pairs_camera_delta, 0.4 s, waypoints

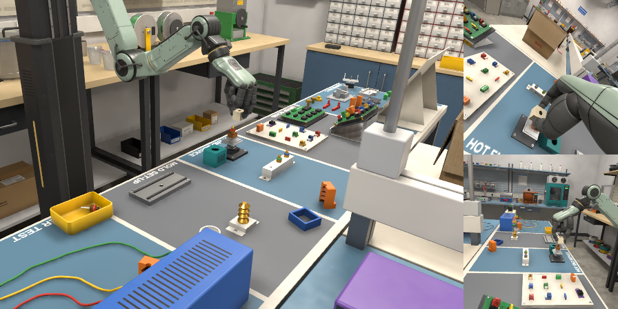R 22 -128 1255, -6 91 41, 80 29 -52, 8, tips 19 38 147, 21 75 149, 9 54 76, -13 52 67. Camera 1412, 6 -91 -41

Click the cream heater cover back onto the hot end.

position x=-18 y=+28 z=-12 rotation rx=+0.2 ry=+0.7 rz=+0.4 grip=-8 thumb thumb_x=+6 thumb_y=+43 thumb_z=-21 index index_x=+9 index_y=-42 index_z=-22 middle middle_x=+0 middle_y=+0 middle_z=+0 ring ring_x=+0 ring_y=+0 ring_z=+0
